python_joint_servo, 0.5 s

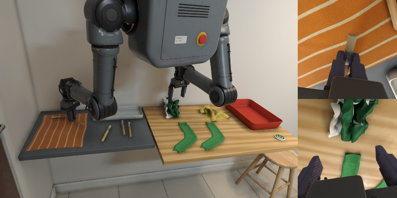R joints -30 -1 6 130 16 -100 -21, 250 -302 160, 0 0 -100, 0 -100 0, 94. L joints 0 0 9 89 2 -89 21, 426 308 60, 0 0 -100, 52 -85 -1, 13. Torso joints 664. Base. Camera -581 484 687, 74 -51 -45, -54 -84 8
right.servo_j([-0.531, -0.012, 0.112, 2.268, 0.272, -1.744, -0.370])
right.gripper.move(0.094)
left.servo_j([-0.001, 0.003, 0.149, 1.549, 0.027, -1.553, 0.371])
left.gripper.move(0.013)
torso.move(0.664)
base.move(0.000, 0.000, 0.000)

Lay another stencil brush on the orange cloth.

left.servo_j([0.208, 0.031, 0.188, 1.301, 0.182, -1.506, 0.553])
left.gripper.move(0.008)
